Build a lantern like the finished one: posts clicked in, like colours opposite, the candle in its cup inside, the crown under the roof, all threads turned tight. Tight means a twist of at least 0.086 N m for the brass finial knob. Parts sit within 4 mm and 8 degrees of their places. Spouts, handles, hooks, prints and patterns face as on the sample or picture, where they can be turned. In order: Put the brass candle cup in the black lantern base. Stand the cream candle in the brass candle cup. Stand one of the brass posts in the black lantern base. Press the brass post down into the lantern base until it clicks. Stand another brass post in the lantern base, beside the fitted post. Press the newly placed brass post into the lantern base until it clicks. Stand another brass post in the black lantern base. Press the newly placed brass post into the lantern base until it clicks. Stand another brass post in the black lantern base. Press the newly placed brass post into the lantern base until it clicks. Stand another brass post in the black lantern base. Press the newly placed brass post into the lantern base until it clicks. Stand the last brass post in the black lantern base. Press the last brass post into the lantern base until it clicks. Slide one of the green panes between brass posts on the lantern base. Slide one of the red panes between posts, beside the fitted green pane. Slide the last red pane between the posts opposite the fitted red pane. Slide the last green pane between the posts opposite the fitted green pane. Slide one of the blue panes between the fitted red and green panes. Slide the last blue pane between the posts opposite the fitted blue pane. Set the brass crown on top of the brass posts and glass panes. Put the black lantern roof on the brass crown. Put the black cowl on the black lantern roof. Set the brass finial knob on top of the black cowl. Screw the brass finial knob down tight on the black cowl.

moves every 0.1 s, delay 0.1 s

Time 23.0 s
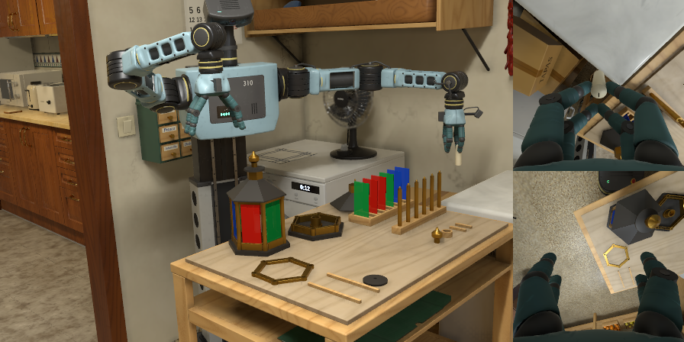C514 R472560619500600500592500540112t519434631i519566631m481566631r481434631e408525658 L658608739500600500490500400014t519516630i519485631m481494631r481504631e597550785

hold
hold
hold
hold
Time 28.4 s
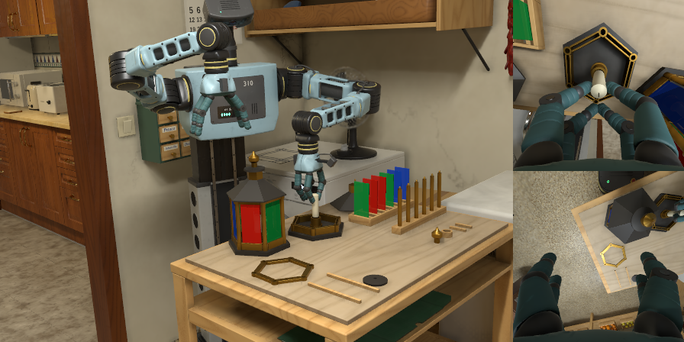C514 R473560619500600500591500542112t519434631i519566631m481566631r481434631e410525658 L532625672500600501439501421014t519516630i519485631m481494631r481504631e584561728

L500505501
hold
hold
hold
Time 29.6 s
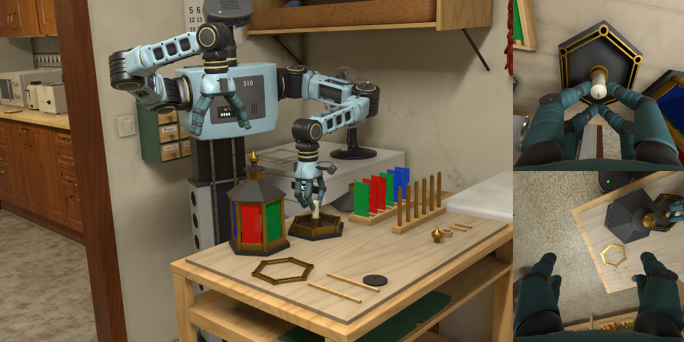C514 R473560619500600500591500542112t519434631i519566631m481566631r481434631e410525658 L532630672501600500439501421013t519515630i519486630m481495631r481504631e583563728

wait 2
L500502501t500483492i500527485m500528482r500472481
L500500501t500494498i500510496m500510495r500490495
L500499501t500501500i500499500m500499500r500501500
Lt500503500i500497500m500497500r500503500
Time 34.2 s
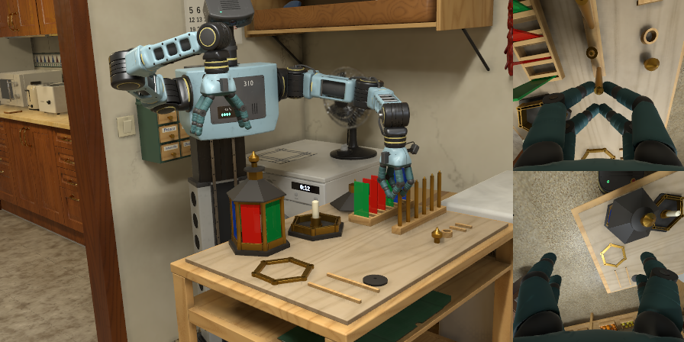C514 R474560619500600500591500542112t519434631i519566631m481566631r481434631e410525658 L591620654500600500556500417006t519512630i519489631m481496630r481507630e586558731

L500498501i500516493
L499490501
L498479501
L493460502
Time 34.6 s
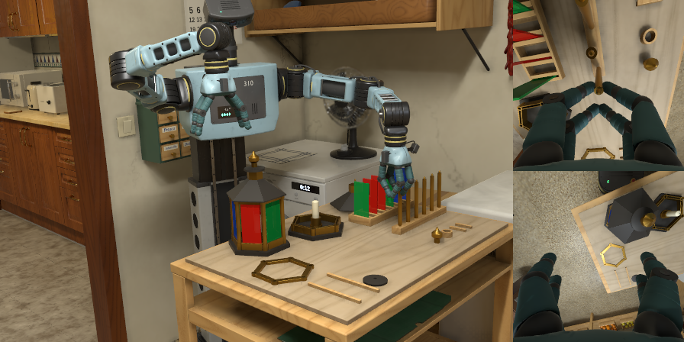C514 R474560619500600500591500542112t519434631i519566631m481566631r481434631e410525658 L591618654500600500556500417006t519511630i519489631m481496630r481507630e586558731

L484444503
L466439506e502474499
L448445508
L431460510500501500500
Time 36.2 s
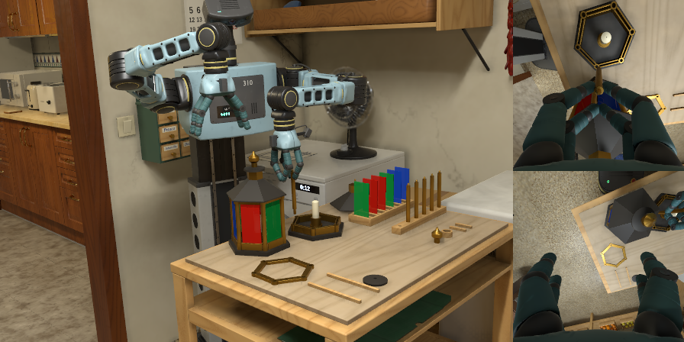C514 R473560619500600500591500542112t519434631i519566631m481566631r481434631e410525658 L515607661501600500554499416006t519511630i519489631m481496630r481507630e570553714

hold
hold
hold
hold
hold
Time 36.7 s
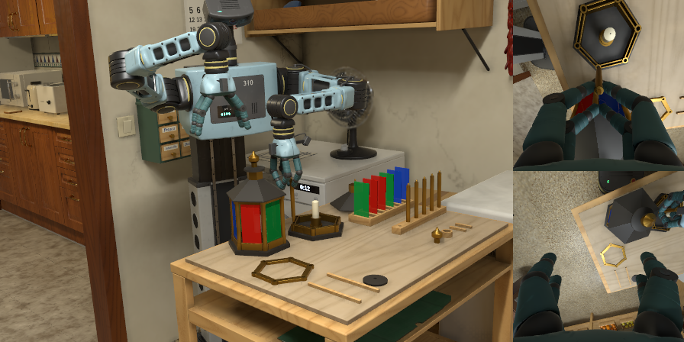C514 R473560619500600500591500542112t519434631i519566631m481566631r481434631e410525658 L514611661500600500554499416006t519511630i519489631m481496630r481507630e570556714

L499501501
L499502502
L499503502
L499504502
L500505501
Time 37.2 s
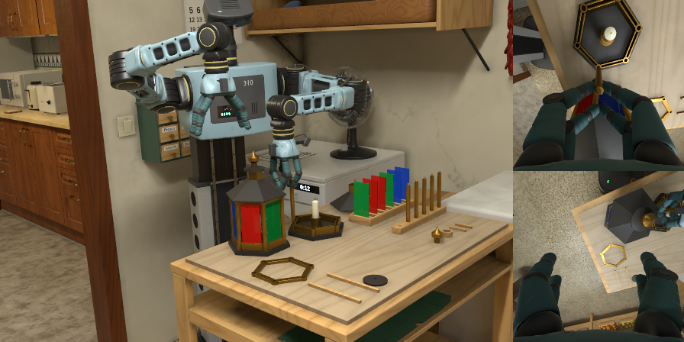C514 R474560619500600500591500542112t519434631i519566631m481566631r481434631e410525658 L514612661500600500554500416006t519511630i519489631m481496630r481507630e570556714

L500506501
L500506501
L500507501
L500507501
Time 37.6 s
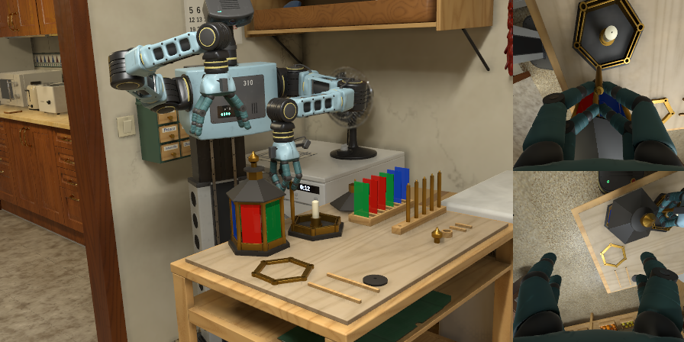C514 R473560619500600500591500542112t519434631i519566631m481566631r481434631e410525658 L514613661500600500554500416006t519511630i519489631m481496630r481507630e570557714

L501507501
hold
hold
hold
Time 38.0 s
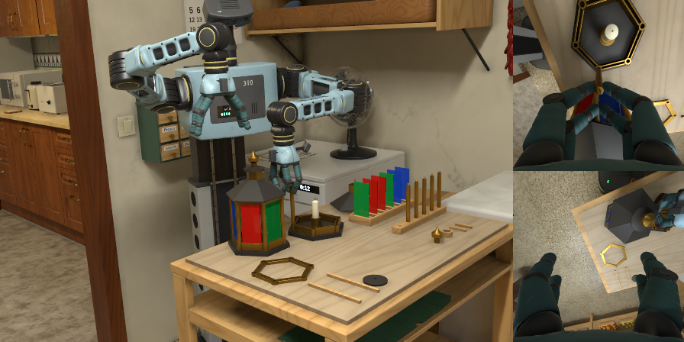C514 R473560619500600500591500542112t519434631i519566631m481566631r481434631e410525658 L514616661500600500554500416006t519511630i519489631m481496630r481507630e570558714

hold
L500500501t500495498i500508497m500507497r500493497
Lt500501500i500501500m500501500r500501500
Lt500502500i500498500m500498500r500502500
Lt500504500i500496500m500496500r500504500
Lt500505500i500494500m500489500r500507500
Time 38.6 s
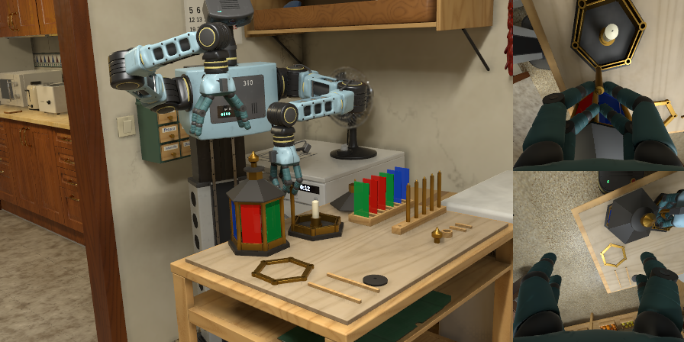C514 R473560619500600500591500542112t519434631i519566631m481566631r481434631e410525658 L514616661500600500554500416010t519514631i519487631m481494631r481509631e570558714

Lr500507500
Lt500501500i500498500m500492500
Lr500503500
L500501501
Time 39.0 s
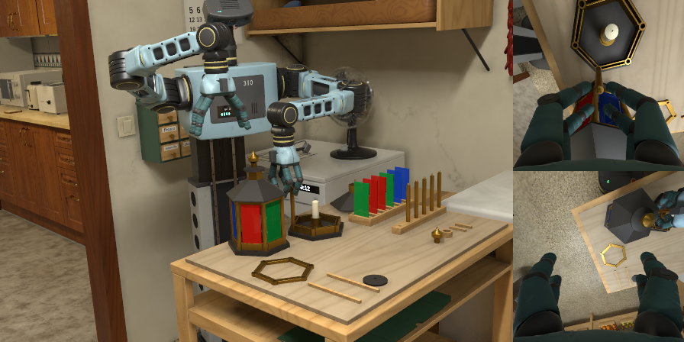C514 R473560619500600500591500542112t519434631i519566631m481566631r481434631e410525658 L514616661501600500554499416019t519518631i519483631m481485631r481516631e570558714

L500503501
L500508501m500499500
L501512502
L502516502
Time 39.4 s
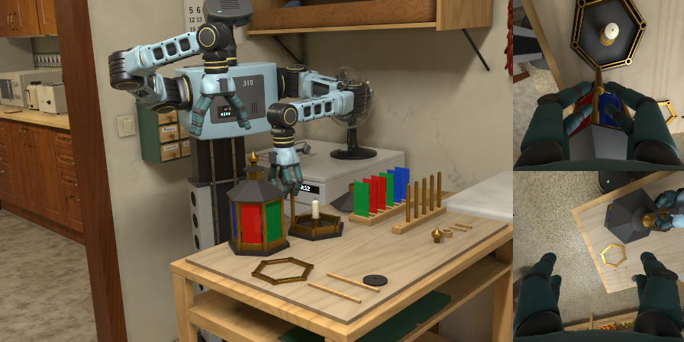C514 R473560619500600500591500542112t519434631i519566631m481566631r481434631e410525658 L514617661500600500554500416018t519517631i519483631m481483631r481517631e570558714

L503518503
L505522504500500501500
L508529506
L508530506
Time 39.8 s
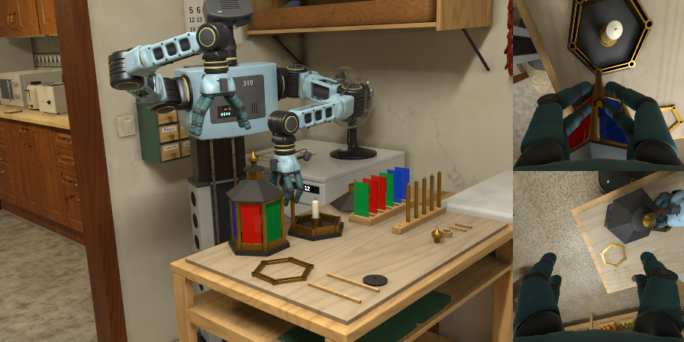C514 R473560619500600500591500542112t519434631i519566631m481566631r481434631e410525658 L515624662500600500554500416018t519517631i519483631m481483631r481517631e570562715

L505526505
L502519502
L500514502
L500511501
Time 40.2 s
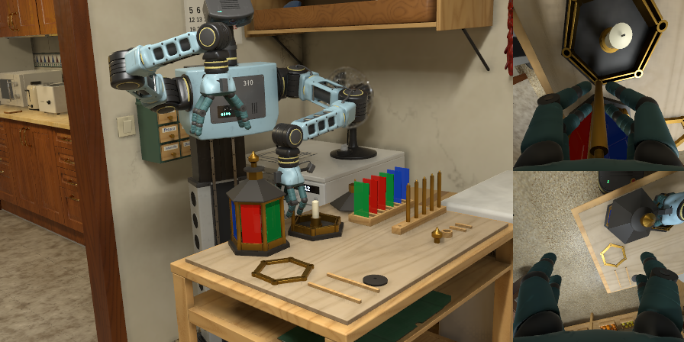C514 R473560619500600500591500542112t519434631i519566631m481566631r481434631e410525658 L517633663500600500554500416018t519517631i519483631m481483631r481517631e571566716

L500511501
L501512501
hold
hold
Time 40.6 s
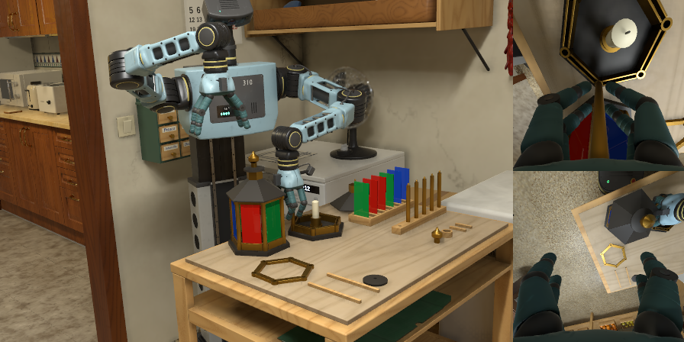C514 R473560619500600500591500542112t519434631i519566631m481566631r481434631e410524657 L517634663500600499554499416018t519517631i519483631m481483631r481517631e570566716

hold
hold
hold
L500501501t500504500i500496500m500496500r500504500
L500492501e502492499
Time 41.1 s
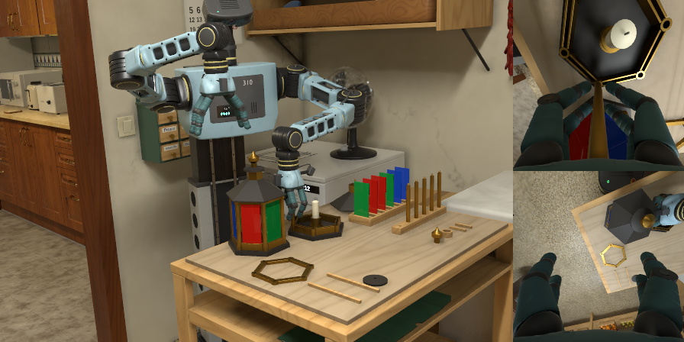C514 R473560619500600500591500542112t519434631i519566631m481566631r481434631e410525657 L517634663500600499554499416018t519517631i519483631m481483631r481517631e570566716

L500485501r500504500e503489499
L500476501
L500461503
L501446503
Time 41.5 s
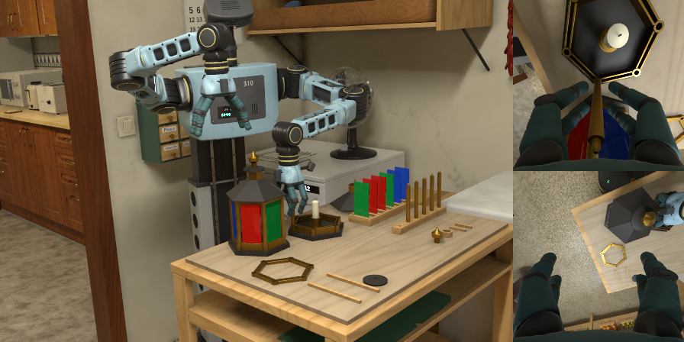C514 R474560618500600500591500542112t519434631i519566631m481566631r481434631e410525658 L517627663500600500554500416026t519521631i519479631m481479631r481521631e572562716

L507435502
L517433500
L538448499
L557467499
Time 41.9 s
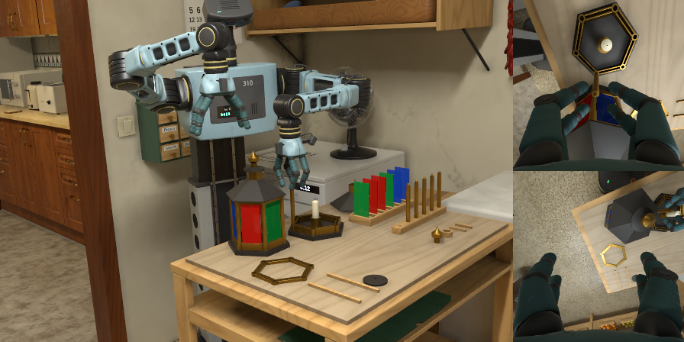C514 R473560619500600500591500542112t519434631i519566631m481566631r481434631e410525658 L522606663500600499554499416026t519521631i519479631m481479631r481521631e576553718

L572486499
L578497498
L580502498500499500500
L580504498
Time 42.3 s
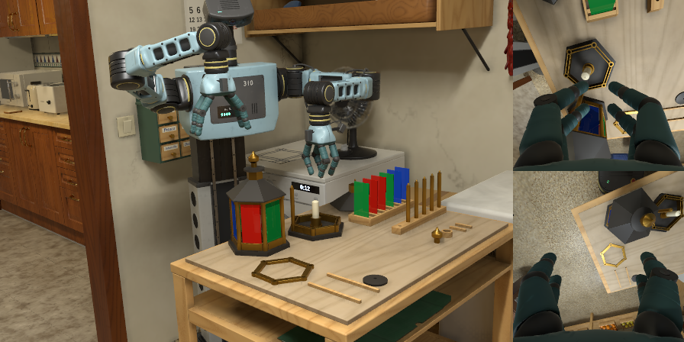C514 R474560619500600500591500542112t519434631i519566631m481566631r481434631e410525658 L543603662499600500554500416026t519521631i519479631m481479631r481521631e583551726

L580504498
L580504498500499499500
L579504498
L578505498500499499500
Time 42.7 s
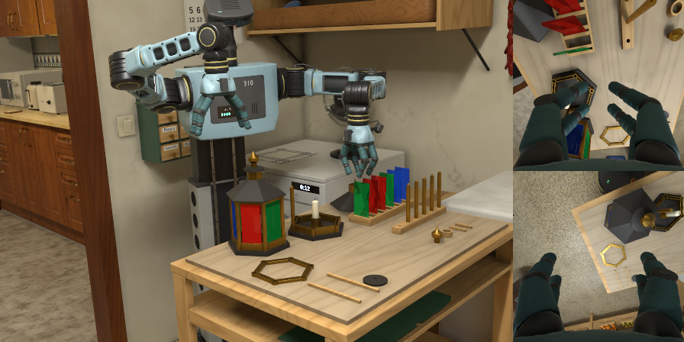C514 R474560619500600500591500542112t519434631i519566631m481566631r481434631e410525658 L573605662499600500555501417026t519521631i519479631m481479631r481521631e591552737

L574507498
L567510498
L547514499
L526517500
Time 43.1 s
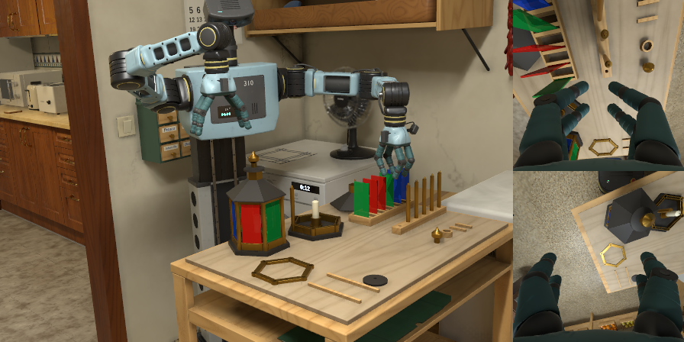C514 R474560619500600500591500542112t519434631i519566631m481566631r481434631e410525658 L596608662498600500556501417026t519521631i519479631m481479631r481521631e591553739

L510513500
hold
hold
hold
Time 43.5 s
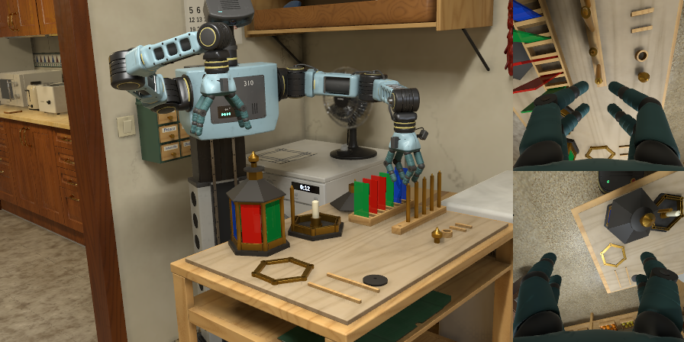C514 R474560619500600500591500542112t519434631i519566631m481566631r481434631e410525658 L599611662499600500556500417026t519521631i519479631m481479631r481521631e591554738

L499500501
hold
hold
hold
L498499501
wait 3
L499509501t500496500i500505500m500504500r500495500
L499518501
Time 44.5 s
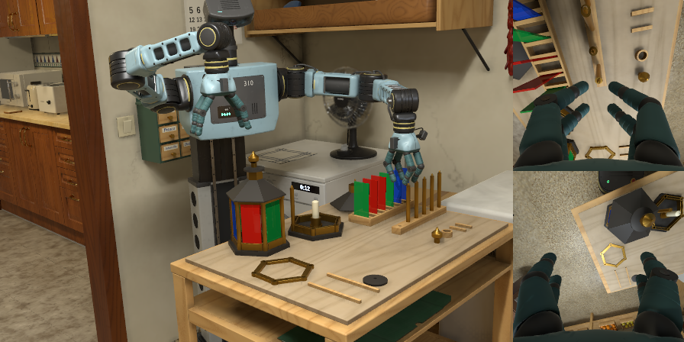C514 R474560619500600500591500542112t519434631i519566631m481566631r481434631e410525658 L598611661500600500556500417026t519521631i519479631m481479631r481521631e591554738

L499523502t500496500i500505500m500504500
L499520502t500496500i500505500m500504500r500495500
L500513502t500496500i500505500m500504500r500496500
L500507501t500496500i500505500m500504500r500495500
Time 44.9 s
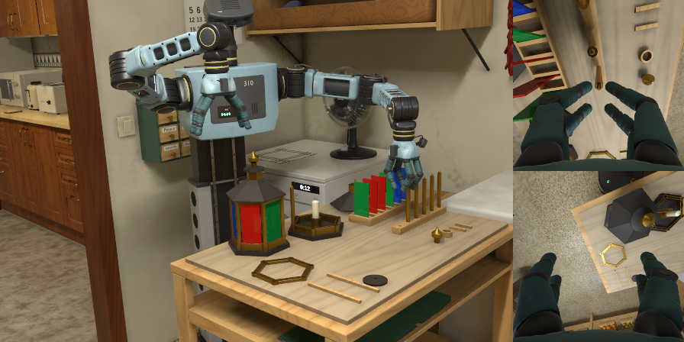C514 R474560619500600500591500542112t519434631i519566631m481566631r481434631e410525658 L598618662499600500556500417014t519516631i519485631m481484631r481516631e591557738

Lt500496500i500505500m500504500r500495500
L499501501t500496500i500503500m500504500r500495500
Lt500501500i500500499m500504500r500495500
Li500500499m500504500r500495500
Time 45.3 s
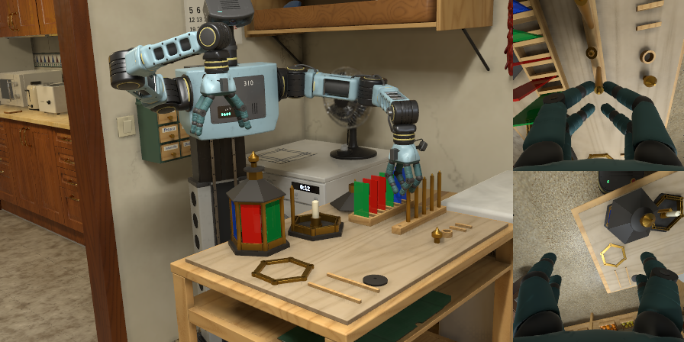C514 R474560619500600500591500542112t519434631i519566631m481566631r481434631e410525658 L598619662500600500556500417008t519513631i519488632m481488631r481511631e591557738

Lm500504500r500495500
Lm500504500
Lt500499500m500501500r500499500
Lt500495498i500507498m500506497r500494497
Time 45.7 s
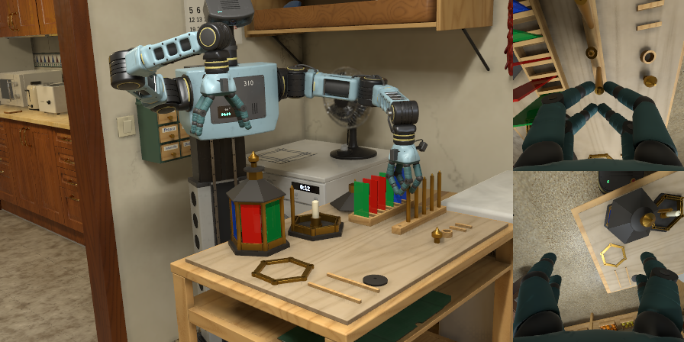C514 R474560619500600500591500542112t519434631i519566631m481566631r481434631e410525658 L598620661500600500556500417010t519514631i519487631m481492631r481506631e591557738

Lt500491497i500513495m500511494r500488494
Lt500490496i500516493m500515492r500485492
hold
L499498501t500490496
L499490501
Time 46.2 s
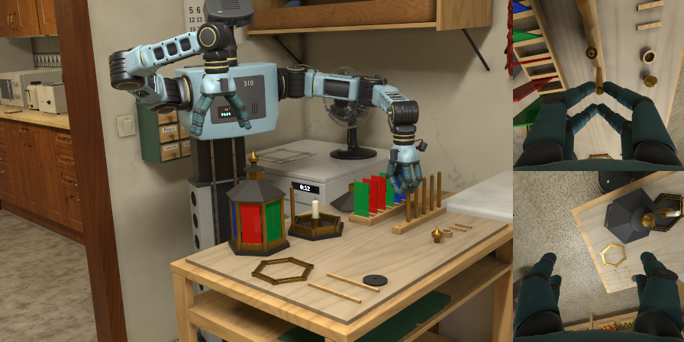C514 R474560619500600500591500542112t519434631i519566631m481566631r481434631e410525658 L598620662499600500556500417006t519512630i519489630m481493630r481505630e591557738

L499479501r500486492
L499458501i500515493
L496440502500501499500
L486428506500508499500
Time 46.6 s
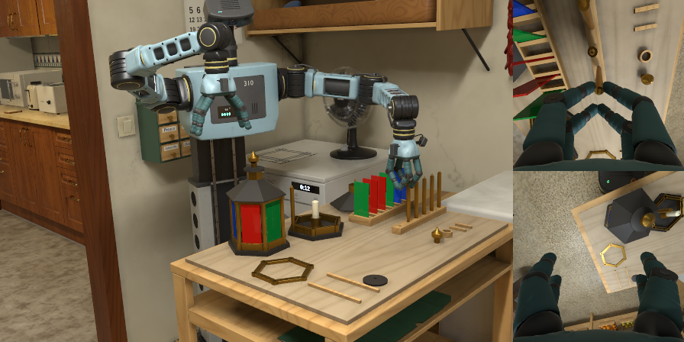C514 R474560619500600500591500542112t519434631i519566631m481566631r481434631e410525658 L598612661500600500556500417006t519512630i519489630m481493630r481504630e591553739

L472427511501517500500e501471502
L452442517501529500500
L435460523501539500500
L423481527501547500500
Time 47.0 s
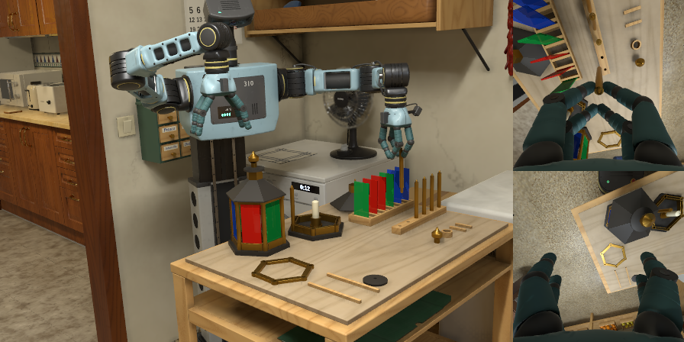C514 R474560619500600500591500542112t519434631i519566631m481566631r481434631e410525658 L588590664501600499537499407006t519512630i519489630m481493630r481504630e592546741

L418495529501551501500
L416503530501552501500
L416506530501552501500
L416507530501552501500
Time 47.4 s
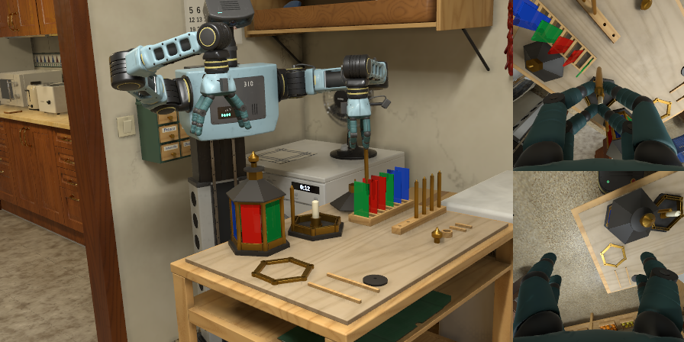C514 R474560619500600500591500542112t519434631i519566631m481566631r481434631e410525658 L562587673501600499481500402006t519512630i519489630m481493630r481504630e592546741

L416508530501552501500
L419516529501551501500
L425526527501547501500e480507469
L440541522501537501500
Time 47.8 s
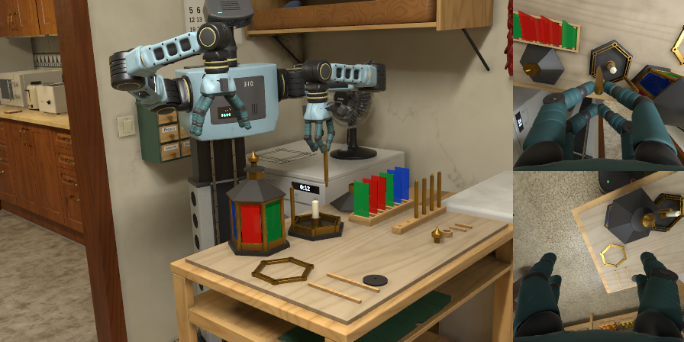C514 R474560619500600500591500542112t519434631i519566631m481566631r481434631e410525658 L534591681501600499430501429006t519512630i519489630m481493630r481504630e588547732

L457551516501527502500
L475550510500516502500
L488540506
L495524503
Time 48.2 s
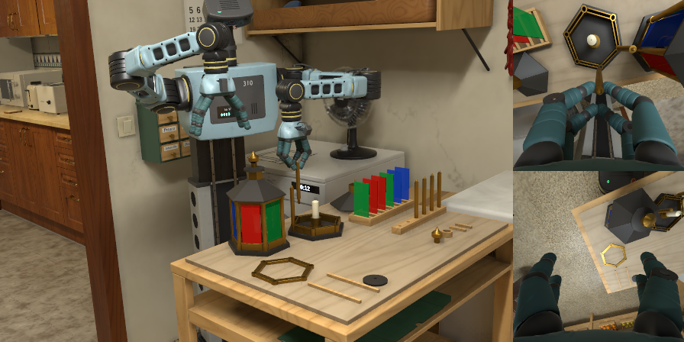C514 R473560619500600500591500542112t519434631i519566631m481566631r481434631e410525658 L521605685501600500413501451006t519512630i519489630m481493630r481504630e584552727

hold
hold
L500500502500500500500
hold
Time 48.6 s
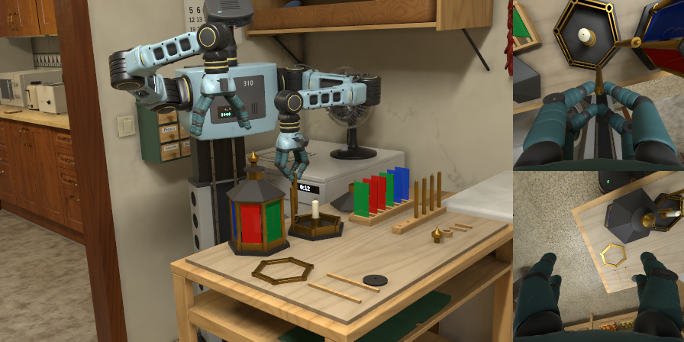C514 R474560619500600500591500542112t519434631i519566631m481566631r481434631e410525658 L520611685500600500412500453006t519512630i519489630m481493630r481504630e584555727

hold
hold
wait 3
L501500501
L502501502
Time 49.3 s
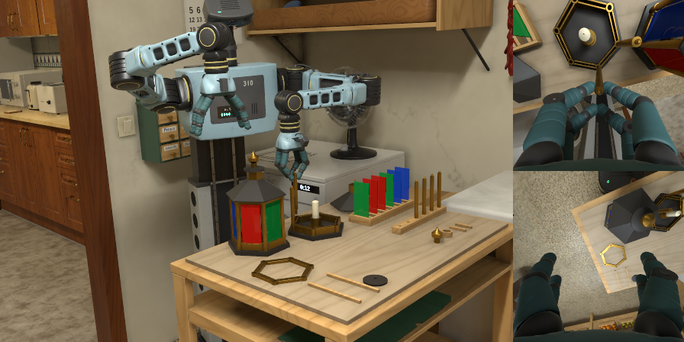C514 R473560619500600500591500542112t519434631i519566631m481566631r481434631e410525658 L520611686500600500412500453006t519512630i519489630m481493630r481504630e584555727

L502503502
L502503502
L501504502
L500505501
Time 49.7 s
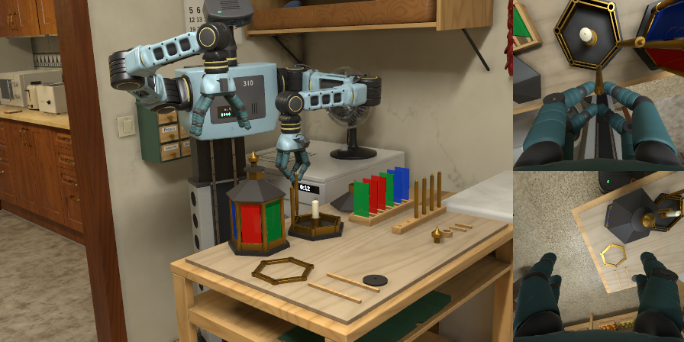C514 R473560619500600500591500542112t519434631i519566631m481566631r481434631e410525658 L521612686500600500412500453006t519512630i519489630m481493630r481504630e585555728

L500506501
L499507501
L499507501
L499507500
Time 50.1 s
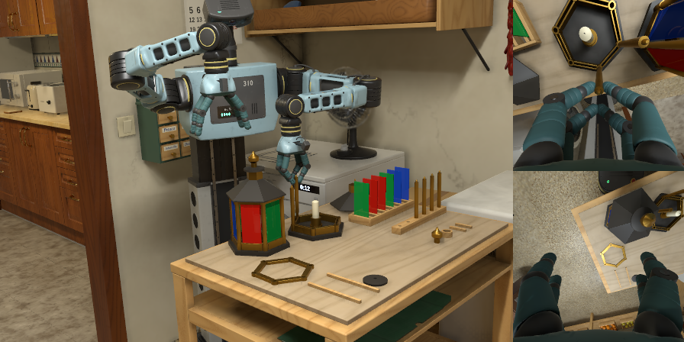C514 R473560619500600500591500542112t519434631i519566631m481566631r481434631e410525658 L521614686500600500412500453006t519512630i519489630m481493630r481504630e584557728

L499505500
hold
L500501501
hold
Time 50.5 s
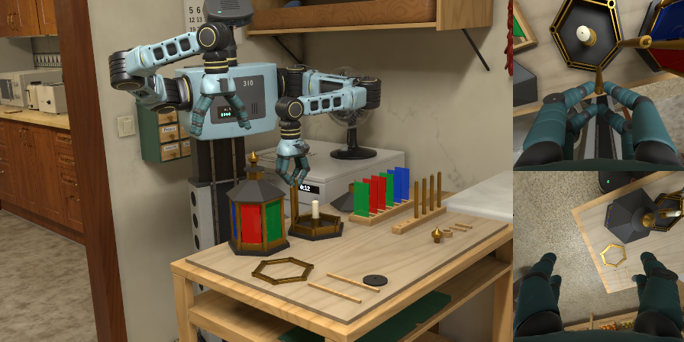C514 R473560619500600500591500542112t519434631i519566631m481566631r481434631e410525658 L520616686500600500412500453006t519512630i519489630m481493630r481504630e584557728

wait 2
Lt500495499i500508497m500507497r500493497
Lt500501500i500501500m500500501r500501500
Lt500502500i500498500m500498500r500502500
Lt500504500i500496500m500496500r500504500
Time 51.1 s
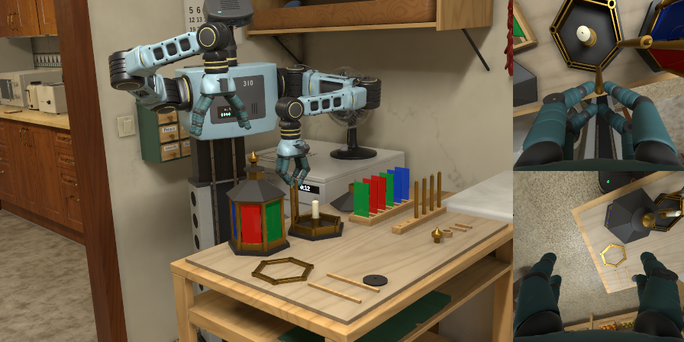C514 R473560619500600500591500542112t519434631i519566631m481566631r481434631e410525658 L520616686500600500412500453009t519514631i519488631m481492631r481506631e584557728

Lt500504499i500495499m500495499r500504499
Lt500503500m500495500r500504500
Lt500501500i500498500m500494500r500508500
Li500499501m500495501r500507501
